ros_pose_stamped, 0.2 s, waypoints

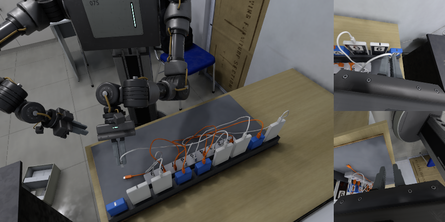R 451 -163 878, -21 54 -82, -93 -37 0, 20. L 656 30 967, 73 7 -68, 16 -99 6, 7. Base. Camera 975 181 1529, -68 0 -74, 5 100 -5
right_pose: {position: {x: 0.4514, y: -0.1626, z: 0.8781}, orientation: {x: -0.789, y: 0.535, z: 0.250, w: 0.170}}
right_gripper: {position: 0.0198}
left_pose: {position: {x: 0.6563, y: 0.0303, z: 0.9669}, orientation: {x: -0.913, y: -0.085, z: -0.400, w: 0.003}}
left_gripper: {position: 0.0068}
base: {forward: 0.0000, left: 0.0000, turn_left: 0.000}

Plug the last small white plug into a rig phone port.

right_pose: {position: {x: 0.4515, y: -0.1628, z: 0.8779}, orientation: {x: -0.789, y: 0.535, z: 0.251, w: 0.168}}
left_pose: {position: {x: 0.6840, y: 0.0324, z: 0.9639}, orientation: {x: -0.899, y: -0.146, z: -0.410, w: 0.060}}
left_gripper: {position: 0.0000}
base: {forward: 0.0001, left: 0.0000, turn_left: -0.001}
